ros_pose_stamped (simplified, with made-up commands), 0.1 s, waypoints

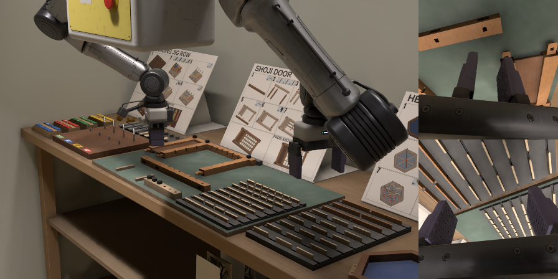R 304 -220 153, 0 0 -100, -96 26 0, 94. L 284 405 80, 0 1 -100, 40 92 0, 28. Base. Camera -652 -1125 581, 57 78 -27, 80 -59 -1
right_pose: {position: {x: 0.3036, y: -0.2204, z: 0.1531}, orientation: {x: -0.607, y: 0.795, z: -0.001, w: 0.001}}
right_gripper: {position: 0.0940}
left_pose: {position: {x: 0.2836, y: 0.4049, z: 0.0797}, orientation: {x: -0.206, y: -0.979, z: -0.003, w: 0.001}}
left_gripper: {position: 0.0285}
base: {forward: 0.0000, left: 0.0000, turn_left: 0.000}

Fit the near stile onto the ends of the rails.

right_pose: {position: {x: 0.3036, y: -0.2200, z: 0.1535}, orientation: {x: -0.607, y: 0.795, z: -0.001, w: 0.001}}
left_pose: {position: {x: 0.2767, y: 0.3660, z: 0.0828}, orientation: {x: -0.323, y: -0.946, z: -0.002, w: 0.000}}
base: {forward: 0.0000, left: 0.0008, turn_left: 0.000}
